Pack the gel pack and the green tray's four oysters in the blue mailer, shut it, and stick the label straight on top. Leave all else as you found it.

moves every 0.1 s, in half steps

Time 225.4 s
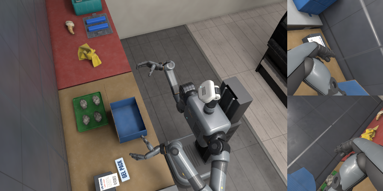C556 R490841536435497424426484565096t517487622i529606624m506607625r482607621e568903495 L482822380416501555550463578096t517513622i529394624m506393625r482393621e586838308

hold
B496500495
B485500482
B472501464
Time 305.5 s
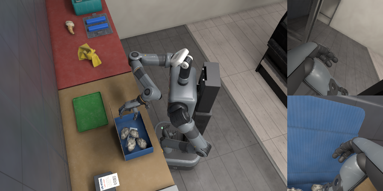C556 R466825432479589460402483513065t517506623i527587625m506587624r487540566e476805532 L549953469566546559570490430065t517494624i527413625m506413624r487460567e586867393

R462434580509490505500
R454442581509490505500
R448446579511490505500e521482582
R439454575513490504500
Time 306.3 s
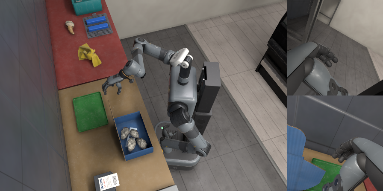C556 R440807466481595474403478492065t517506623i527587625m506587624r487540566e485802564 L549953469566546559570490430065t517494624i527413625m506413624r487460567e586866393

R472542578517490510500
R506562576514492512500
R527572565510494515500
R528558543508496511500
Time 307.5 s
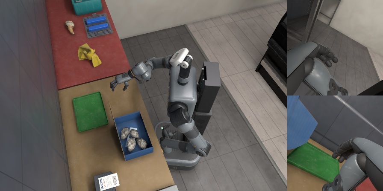C556 R448833489466593484409463480065t517506623i527587625m506587624r487540566e506856568 L549953469566546559570490430065t517494624i527413625m506413624r487460567e586866393

Re512532472
hold
hold
R500500500 B499500501
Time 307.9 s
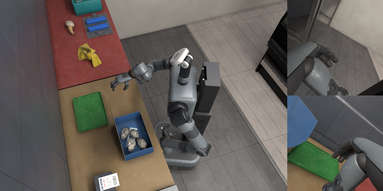C556 R448834490466593485409463481065t517506623i527587625m506587624r487540566e508860564 L549953469566546559570490430065t517494624i527413625m506413624r487460567e586866393

B492500505
B480500514
B467499524
B456499532
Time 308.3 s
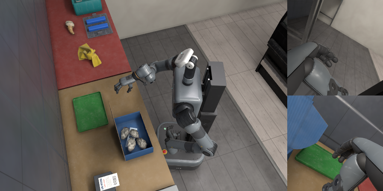C556 R458834483467593484410464476065t517506623i527587625m506587624r487540566e513860561 L559953467563546563574490433065t517494624i527413625m506413624r487460567e597867393

R508496497 B447498537
B441498540
B438497543
R502498500 B439498541
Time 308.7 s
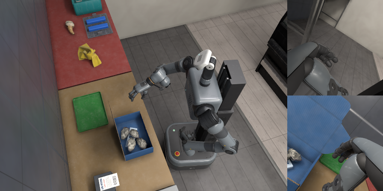C556 R484833468469593480414463465065t517506623i527587625m506587624r487540566e527860553 L587953465554546570582490443065t517494624i527413625m506413624r487460567e632866397

R500500500 B443498538
B450498533
B459499528
B470499519
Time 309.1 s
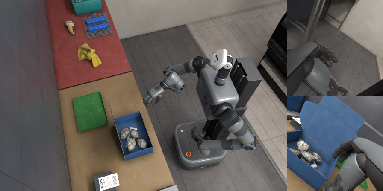C556 R506833459471593477418463457065t517506623i527587625m506587624r487540566e541860547 L608953466547546575587490451065t517494624i527413625m506413624r487460567e662866403

B483499511
R492502501
R492504501
hold
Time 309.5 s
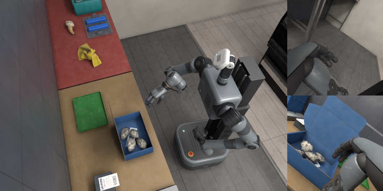C556 R508834458471593476418463456065t517506623i527587625m506587624r487540566e544860547 L611953467546546576587490453065t517494624i527413625m506413624r487460567e668866405

hold
hold
R502498500
hold
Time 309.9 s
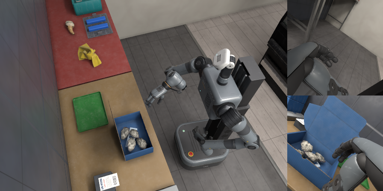C556 R508834458471593476418463456065t517506623i527587625m506587624r487540566e544860547 L611953467547546576587490452065t517494624i527413625m506413624r487460567e668866405

hold
hold
Rt506504500i501505499m500505500r500496501 B500500500
Rt517519500i500505500m500515499r500500507
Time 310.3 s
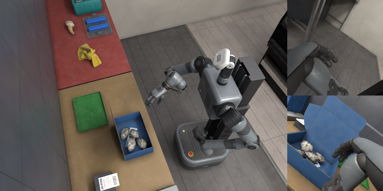C556 R508834458471593476418463456065t521508624i528590625m506590624r487538567e544860547 L611953467547546576587490452065t517494624i527413625m506413624r487460567e668866405

Rt517521500i501515497m500515499r500502508
Rt515527496i502515497m500515498r500502508
Rt513527493i502515496m500515497r500503508
Rt511526491i502515495m500515496r500504508
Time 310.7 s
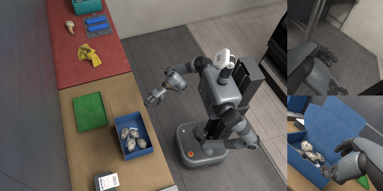C556 R508834458471593476418463456052t542541619i529608621m506611622r487541578e544860547 L611953467547546576587490452065t517494624i527413625m506413624r487460567e668866405

Rt510519492i502514494m500515495r500504508
Rt509511494i502514493m500513496r500505508
Rt509505495i501513492m500509497r500505508
Rt510502496i501513491m500507498r500506508
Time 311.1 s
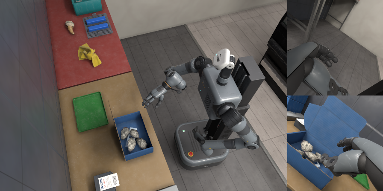C556 R508834458471593476418463456054t554555611i531626612m506627617r487547589e544860547 L611953467547546576587490452065t517494624i527413625m506413624r487460567e668866405

Rt509501496i501512491m500506498r500507508
Rt509501495i501511490m500505498r499508507
Rt509502495i501508493m500505499r499508507 Lt509493500i501494500m500492500r500503502
Rt509502495m500504499r499509506 Lt517478500i501493500m500485500r500499507
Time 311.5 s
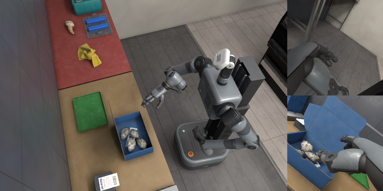C556 R508834458471593476418463456063t566557605i533639601m506634615r486557599e544860547 L611953467547546576587490452066t522491624i528409625m506408625r487462568e668866405

Rt508502494m500504498r499509506 Lt517476499i501485497m500485499r500498508
Rt508502494m500505498r499510505 Lt515473495i502485497m500485498r500498508
Rt508503493i500500499r499510505 Lt513473492i502485496m500485497r500497508
Rt507503493m500504498r499511504 Lt511475491i502486495m500485496r500496508
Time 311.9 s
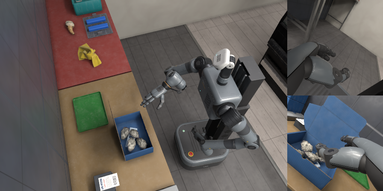C556 R508834458471593476418463456063t577560597i533640600m506640613r485570606e544860547 L611953467547546576587490452051t543457618i529391621m506387622r487458579e668866405

Rt507503493i500500499m500503499r499511504 Lt510484493i502486494m500485495r500496508
Rt506503492r499512503 Lt509491494i502486493m500486495r500495508
Rt506503492m500501499r499512502 Lt509496495i501487492m500490496r500494508
Rt506504492r499510502 Lt509498496i501490493m500492497r500494508
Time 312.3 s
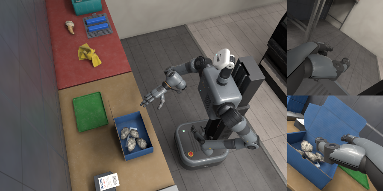C556 R508834458471593476418463456060t585564587i533640599m506642611r484585610e544860547 L611953467547546576587490452056t555444611i531373612m506371617r487452590e668866405

Rt505504492r499507502 Lt509499496i501491493m500494498r500493507
Rt505504492r500505502 Lt509499495i501491492m500495498r499492507
Rt504504491r500504502 Lt509498495i501492493m500495498r499492507
R498498500t503504491r500504502 L497498496t509498494i501494493m500495498r499491506
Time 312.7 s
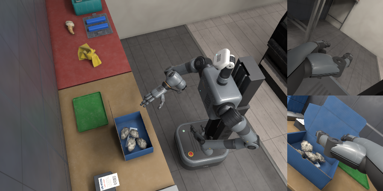C556 R508834458471593476418463456055t591570577i533640599m506642611r483592612e544860547 L611953467547546576587490452063t567443605i533362602m506364614r486442599e668866405

R491492495t503505491r500504502 L485490482500500502500t508498494m500496498r499490506
R482486488502498502500t502505491r500504502 L471482463503500506500t508497494i500497497m500496498r499490505
R473480481t502504493r500504501 L458474445503500508500t508497494i501495495m500496498r499489505
R467472476503498504500r500505501 L447466432503498510500t507497493r499489504
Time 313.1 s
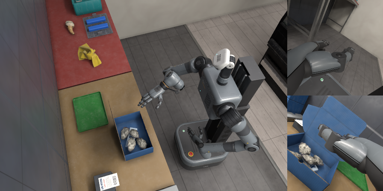C556 R504830455471593477419463454049t594575566i533640599m506642611r483597615e541858544 L603949457544547576588494453064t577439597i533359599m506358611r485429606e667866401

R460468473503498504500r500505501 L442460427504498512500t507497493i500499499r499488503
R458464471503498504500r500504501 L442454429504498512500t506497492i500502502r499488503
R456462470503496504500r500504501 L443448435504498512500t506497492r499489502
R456462470503496506500r500504501 L440438441502498512500t505496492r499492502
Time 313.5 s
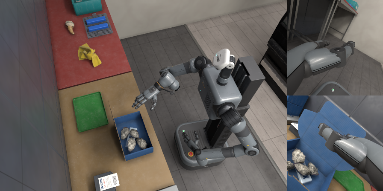C556 R494822449469593479421462451049t594576565i533640599m506642611r482603616e534851537 L590938442538549578589504454060t585435587i533360600m506358611r484414610e664866394

R456462472503496506500r500504501 L443430449500498512500t505496492r500494502
R456462472503496506500r500505500 L444426455497498510500t504496491r500496502
R456462470503498506500r500505500 L446422461497496510500t504496491r500496502
R456462470503498506500r500505500 L447418467498496512500t503496491r500496502
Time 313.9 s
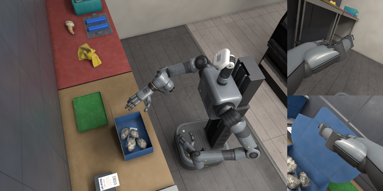C556 R484814442466592481424461448049t594576565i533640599m506642611r482610616e528842531 L577921432532554578589511456055t591430576i533360600m506358611r483408613e663864388

R456464470503496506500r500505500 L450416470498496512500t503496491r500496502
R456464470503496506500r500505500 L448414473495496511500t503495491r500496502
R455464468503496506500r500505499 L448414475495496511500r500495501
R455466468503496506500r500505499 L448416475495496511500r500495501
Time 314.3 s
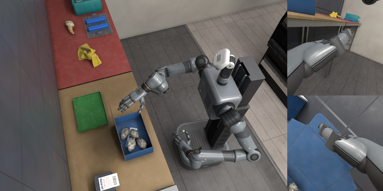C556 R474806435463591483427460445049t594576565i533640599m506642611r481616616e525833524 L565902426525559577589517458049t594425566i533360600m506358611r483402615e661862384

R455466468503496506500r500505499 L444418475496494513500r500495501
R453468468501496508500r500505499 L443418477494492515500r500496501
R454470470501496508500r500505498 L441420480494492515500r500496501
R456474472503496506500r500504498 L439422480494492513500r500496501
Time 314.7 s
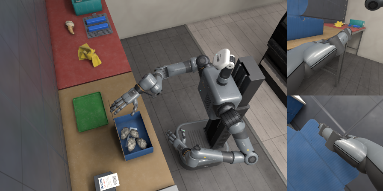C556 R463799428459590484430458442049t594576565i533640599m506642611r480623614e523824517 L552885421514565575589524462049t594424565i533360600m506358611r482396616e655863379

R458484473503496506500 L435422480492490515500r500495500
R465498476503498506500 L433426481492488515500r500495500
R480512485 L431430481492486515500r500495500
R491516495500498502500 L427430481492486517500r500496500
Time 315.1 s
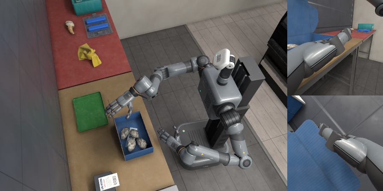C556 R457799424457589485432458440049t594576565i533640599m506642611r480624613e522820513 L536868416500571571589532468049t594424565i533360600m506358611r482389616e645864373

R496512501 L427432483490486519500r500496500
L424436486488484520500r500496500
L422438488488482520500r500495499e437502482
L422438488488482520500r500495499
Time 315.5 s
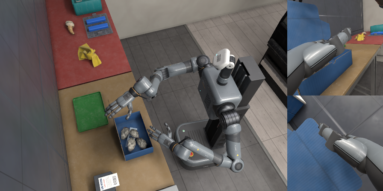C556 R457800424457589485433457439049t594576565i533640599m506642611r480624613e523821513 L518854413481575563587543475049t594424565i533360600m506358611r481384616e631864368

L420440490486480520500r500495499
L418444493485478522500r500496499
L423452498483478524500r500496499
L428460501483480524500r500496498
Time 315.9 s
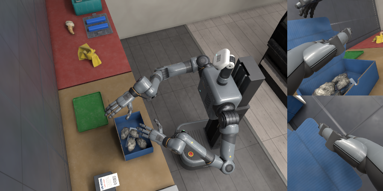C556 R457800424457589485433457439049t594576565i533640599m506642611r480624613e523821513 L500842412460577550582554482049t594424565i533360600m506358611r480378614e616863365

L434470507483478524500e444518521
L439478512481478525500e450528535
L446488515481480525500r500499500
L448494519481480523500
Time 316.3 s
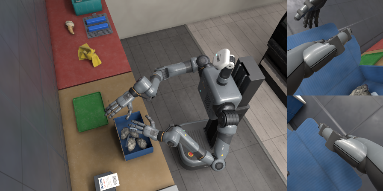C556 R457800424457589485433457439049t594576565i533640599m506642611r480624613e523821513 L486838413440573532574566486049t594424565i533360600m506358611r480375613e605867371

L446498521481480523500
L444496521483482522500
L448498519486488516500
L457500514491492509500
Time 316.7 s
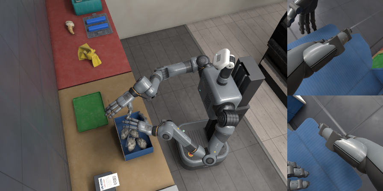C556 R457800424457589485433457439049t594576565i533640599m506642611r480624613e523821513 L474837417428567516566574486049t594424565i533360600m506358611r480375613e595872382

L474500505
hold
hold
L502500500
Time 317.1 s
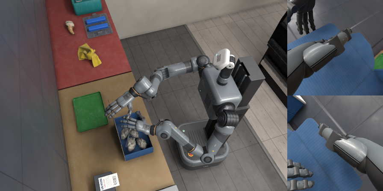C556 R457800424457589485433457439049t594576565i533640599m506642611r480624613e523821513 L472836418427566515565575486049t594424565i533360600m506358611r480375613e593873384

R500504500 L498500500
R500522498 L488500498
R504540497500500502500 L479500495
R510548499498500502500e503530520 L475498495
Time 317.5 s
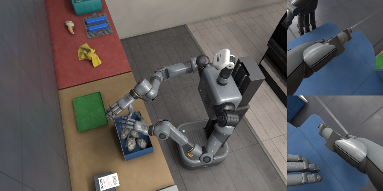C556 R457806423456589485433457439049t594576565i533640599m506642611r480624613e523824514 L469837417427566515565575486049t594424565i533360600m506358611r480375613e591872384

R517544504497500504500e506538527 L477498495
R527538509495500509500i500500501 L488498498
R536542509491500511500i499496505r500499501
R529550508490500513500i499496506r500496503
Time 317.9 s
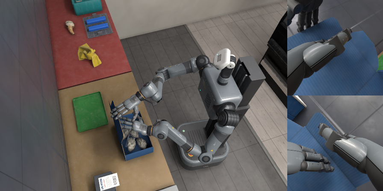C556 R464812425448582478438446443051t594576565i534644595m506643610r480628611e525834521 L467836417426566515564575486049t594424565i533360600m506358611r480377614e589871384

R521558505490500513500i499493508m500499501r501493505 L498506498r500497498
R519566504493500509500i499492510m500499502 L513516490r499495497
R517568504497502504500i499489511r501492506 L534528481502500498500r500498499
R517560506500502500500i499490509m500499500r501492506 L554538467501500496500r500501500
